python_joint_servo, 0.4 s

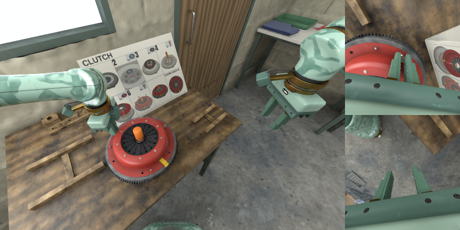R joints 93 65 -75 123 -130 125 -80, 407 -289 195, 0 -1 -100, 100 8 0, 40. L joints 99 50 -102 115 113 -94 5, 439 214 89, 0 0 -100, 100 1 0, 9. Torso joints 302. Base. Head 0 50. Camera 157 0 513, 64 0 -77, 0 -100 0
right.servo_j([1.622, 1.132, -1.303, 2.145, -2.276, 2.174, -1.397])
right.gripper.move(0.040)
left.servo_j([1.728, 0.867, -1.789, 2.015, 1.974, -1.643, 0.094])
left.gripper.move(0.009)
torso.move(0.302)
base.move(0.000, 0.000, 0.000)
head.move(-0.001, 0.873)

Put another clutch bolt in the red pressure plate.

left.servo_j([1.714, 0.866, -1.790, 2.014, 1.956, -1.633, 0.093])
left.gripper.move(0.000)
